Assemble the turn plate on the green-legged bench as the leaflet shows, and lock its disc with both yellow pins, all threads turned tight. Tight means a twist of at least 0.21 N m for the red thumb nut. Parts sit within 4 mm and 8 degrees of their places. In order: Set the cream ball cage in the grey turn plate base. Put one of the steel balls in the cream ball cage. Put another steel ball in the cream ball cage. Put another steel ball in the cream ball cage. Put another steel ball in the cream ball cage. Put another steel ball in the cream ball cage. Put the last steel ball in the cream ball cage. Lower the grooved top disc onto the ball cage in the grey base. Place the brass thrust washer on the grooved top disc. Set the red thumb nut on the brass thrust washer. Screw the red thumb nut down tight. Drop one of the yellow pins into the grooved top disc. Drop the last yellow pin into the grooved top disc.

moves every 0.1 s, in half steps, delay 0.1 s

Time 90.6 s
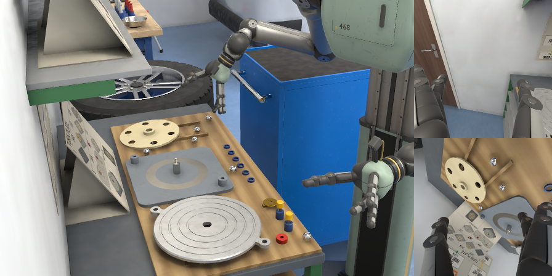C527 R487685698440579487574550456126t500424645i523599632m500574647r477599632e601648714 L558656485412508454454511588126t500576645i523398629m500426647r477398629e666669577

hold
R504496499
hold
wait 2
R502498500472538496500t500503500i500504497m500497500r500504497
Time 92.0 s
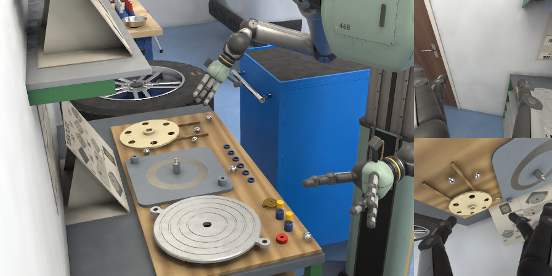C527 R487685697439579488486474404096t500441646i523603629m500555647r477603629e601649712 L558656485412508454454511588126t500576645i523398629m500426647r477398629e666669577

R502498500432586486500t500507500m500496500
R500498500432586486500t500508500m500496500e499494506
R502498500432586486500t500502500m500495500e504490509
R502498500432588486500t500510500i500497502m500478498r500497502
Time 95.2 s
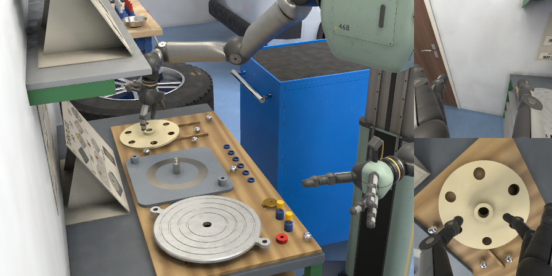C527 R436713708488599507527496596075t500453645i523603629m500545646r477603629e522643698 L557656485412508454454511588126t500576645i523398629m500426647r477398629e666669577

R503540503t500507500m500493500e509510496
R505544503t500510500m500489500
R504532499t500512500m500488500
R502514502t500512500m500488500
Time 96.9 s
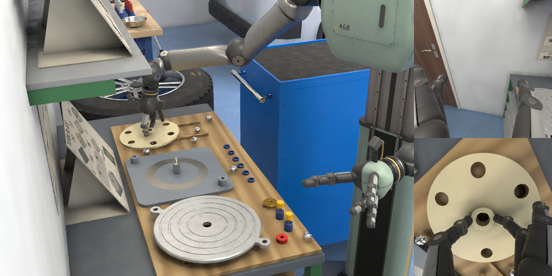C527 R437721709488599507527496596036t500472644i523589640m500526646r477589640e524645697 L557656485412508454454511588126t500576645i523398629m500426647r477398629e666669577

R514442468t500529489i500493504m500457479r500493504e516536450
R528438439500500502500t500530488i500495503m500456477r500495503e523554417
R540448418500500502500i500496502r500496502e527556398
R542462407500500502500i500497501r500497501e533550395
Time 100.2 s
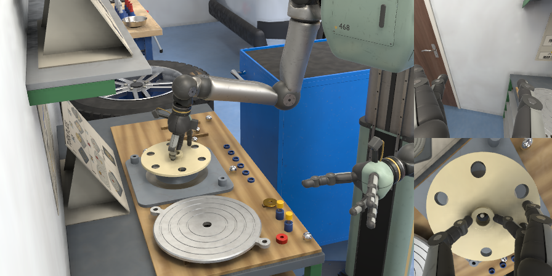C527 R467709634483598506525499597036t500472644i523578645m500526646r477578645e558669657 L557656485412508454454510588126t500576645i523398629m500426647r477398629e666669577

R502530502
R502530502
R502530500
R502530500
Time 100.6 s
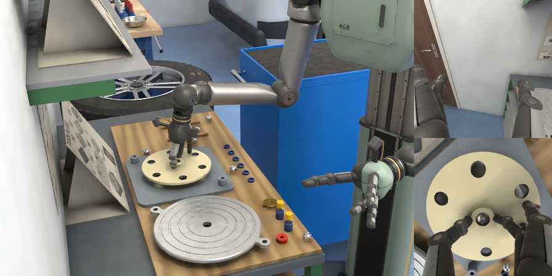C527 R467716633484598505525499597036t500472644i523578645m500526646r477578645e557669662 L557656485412508454454510588126t500576645i523398629m500426647r477398629e666669577

R502516502
hold
hold
hold
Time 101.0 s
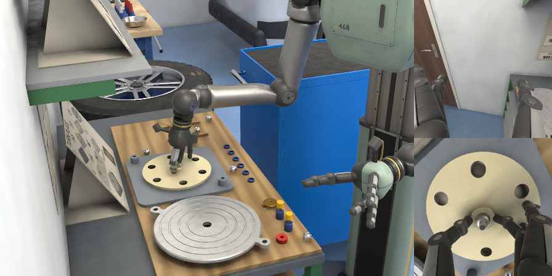C527 R467719634483598505525499597036t500472644i523578645m500526646r477578645e557669663 L557656485412508454454511588126t500576645i523398629m500426647r477398629e666669577

hold
R502500500t500516495m500475491
R502502498t500499500m500499500r500500501
Rm500501500r500501500
R502496500500500502500r500500499
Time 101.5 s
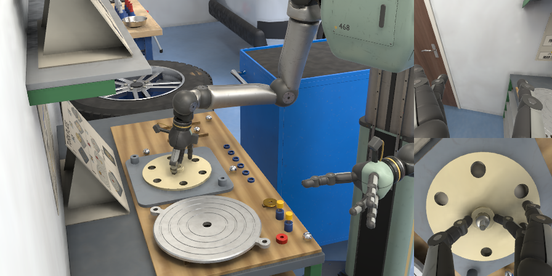C527 R467720633484598505525499597039t500470644i523578645m500527647r477578645e557669664 L557656485412508454454511588126t500576645i523398629m500426647r477398629e666669577

Rt500500499r500499500
Rt500499500m500500499
Rt500495500i500502499m500504500r500502499
R502494500t500492500i500513493m500508500r500512494
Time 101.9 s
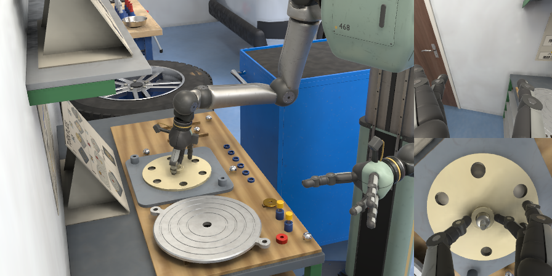C527 R467719633483598506525499597043t500469644i523578645m500529646r477578645e557669664 L558656485412508454454510588126t500576645i523398629m500426647r477398629e666669577

R504478499i500516490r500517491
R509462496500496500500t500496500i500517489m500505500
R529454475500486500500i500513491m500501500r500513491
R550458455502474500500e533506474
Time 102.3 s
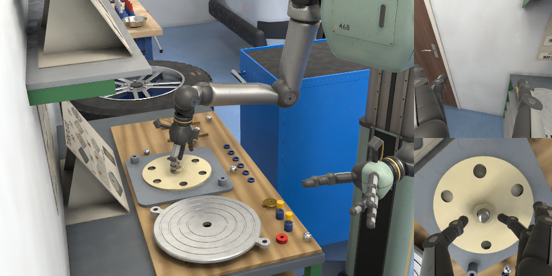C527 R469713631482598504520499598055t500463644i523596634m500536646r477595636e560669660 L557656485412508454454511588126t500576645i523398629m500426647r477398629e666669577

R563470441502466500500t500500501i500506495e541506481
R567480439502464500500i500503497r500504496
R567490439502464498500r500503497
R566494437500464498500r500503497
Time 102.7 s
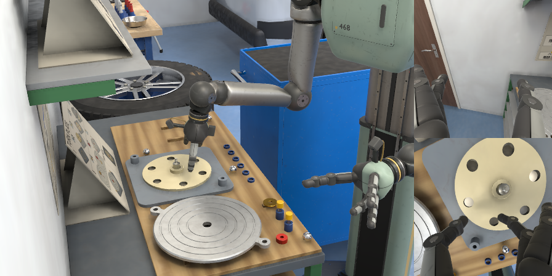C527 R483708618482598501494498600055t500463645i523601630m500535646r477599632e569670657 L558656485412508454454510588126t500576645i523398629m500426647r477398629e666669577

R566496435500464500500i500501499r500503498
R564498437500464500500
R567498439500464498500r500504496e527498484
R568498436500462498500r500502498e526498480
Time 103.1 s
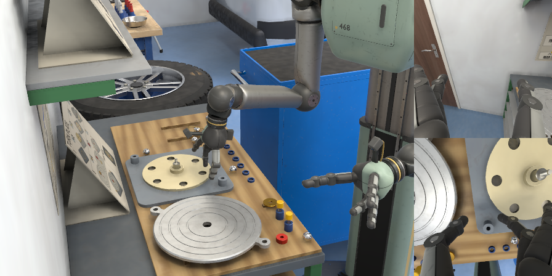C527 R498707603482598497467497594055t500463645i523602629m500535646r477601630e576670655 L558656485412508454454510588126t500576645i523398629m500426647r477398629e666669577

R564498437502464500500e519498486
R565500439502464500500
R567498439500464498500
R567498439500462498500
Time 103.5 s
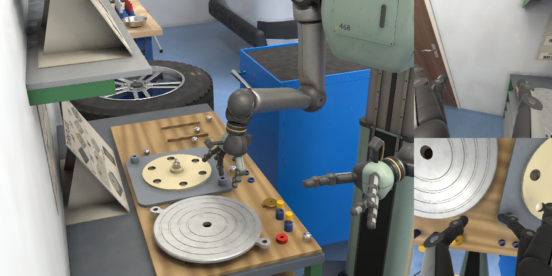C527 R512707589484598493443497582055t500463645i523602629m500535646r477603629e579670653 L558656485412508454454510588126t500576645i523398629m500426647r477398629e666669577

R566498437500462498500
R564498437500464498500
R566498437500464500500e505496474
R566498437500464500500e499496478
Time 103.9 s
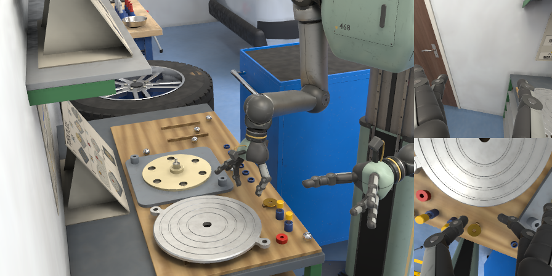C527 R526707575487599489422496563055t500463645i523602629m500535646r477603629e580670649 L558656485412508454454510588126t500576645i523398629m500426647r477398629e666669577

R564496437500464498500e494498483
R566498437500462498500e490498484
R565500439500464498500e490498480
R564502437500464500500e485496479
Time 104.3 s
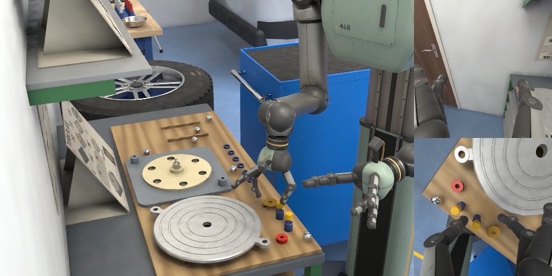C527 R541707561491599487408496539055t500463645i523602629m500535646r477603629e578669646 L558656485412508454454510588126t500576645i523398629m500426647r477398629e666669577

R563506440500464500500e482496475
R564512437500462498500e480494476
R561524442500466498500e478494476
R553536450500470500500e475494479
